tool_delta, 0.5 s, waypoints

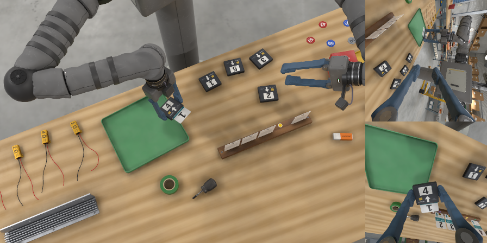R -152 1140 517, 11 99 -12, 65 2 76, 64. L 212 991 537, -88 40 26, -33 -91 27, 35. Camera 1257, -9 92 37, 100 10 0

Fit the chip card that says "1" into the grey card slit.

R568423555500516519490 L500500500500500500500
